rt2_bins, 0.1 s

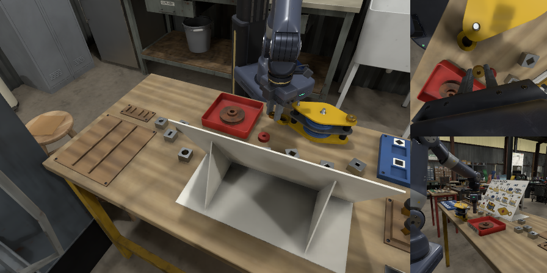R 396 -221 68, 0 0 -100, 99 12 0, 26. Camera 916 -630 607, -67 22 -70, 36 93 -6

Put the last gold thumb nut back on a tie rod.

0 128 130 131 126 128 148 255
